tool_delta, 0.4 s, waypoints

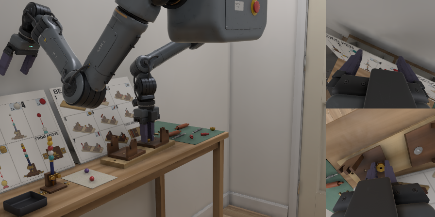R -71 416 1472, 0 100 0, -72 0 -69, 23. L -506 120 1300, -51 85 13, 38 8 92, 94. Base. Camera 464, 0 20 98, 100 2 0

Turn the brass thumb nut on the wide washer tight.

R499501500500500601477 L500500500 B500500500
